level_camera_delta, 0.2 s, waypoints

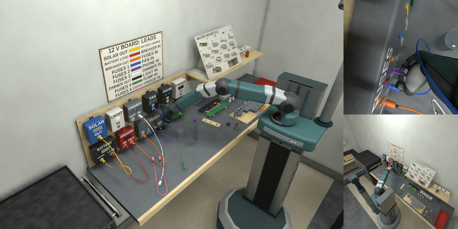R -120 1056 1318, -84 54 -12, 47 81 36, 1, tips 14 36 106, 19 58 108, 7 46 62. Base. Camera 1951, 0 57 82, 100 0 0

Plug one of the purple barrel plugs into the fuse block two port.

R494498503500500501499t506515492i503485491m500500500 B500500500
